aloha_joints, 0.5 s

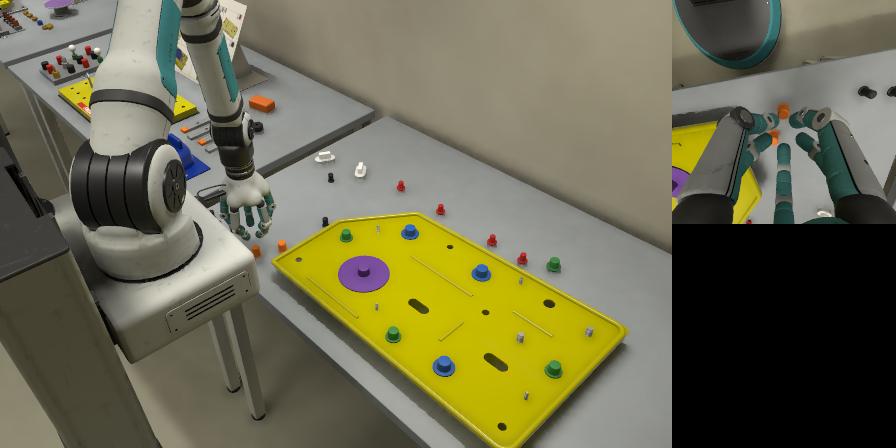R joints -45 44 123 0 13 16, 347 284 37, 0 0 -100, 87 49 0, 31, tips 0 -23 147, 22 -7 147, 14 19 147, -14 19 147, -22 -7 146. Torso joints 875. Base. Camera -93 -666 885, 44 63 -64, 79 -61 -6
[-0.780, 0.767, 2.151, -0.008, 0.219, 0.275, 0.19, 0.000, -0.023, 0.147, 0.022, -0.007, 0.147, 0.014, 0.019, 0.147, -0.014, 0.019, 0.147, -0.022, -0.007, 0.146, 0.875, 0.000, 0.000, 0.000]

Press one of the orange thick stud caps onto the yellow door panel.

[-0.780, 0.929, 2.075, -0.014, 0.134, 0.281, 0.13, 0.000, -0.018, 0.147, 0.017, -0.006, 0.147, 0.011, 0.015, 0.147, -0.011, 0.015, 0.147, -0.018, -0.006, 0.147, 0.875, 0.000, 0.000, 0.000]
